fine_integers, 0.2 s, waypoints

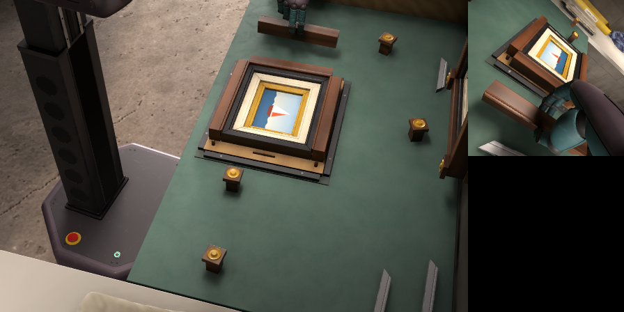R 460 250 82, 0 2 -100, 10 -99 -2, 25, tips 15 27 124, 24 67 125, 6 67 125, -10 40 59, -21 39 54. Base. Camera 787 -996 1043, -25 61 -75, 93 38 0
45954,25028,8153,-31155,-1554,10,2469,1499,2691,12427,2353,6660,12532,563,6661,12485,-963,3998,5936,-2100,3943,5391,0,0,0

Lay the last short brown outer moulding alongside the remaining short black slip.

46561,20325,12981,-31171,-1548,46,1011,1693,4736,11782,2269,5534,12234,533,5643,12107,-971,4057,5812,-2074,3986,5328,15,6,0
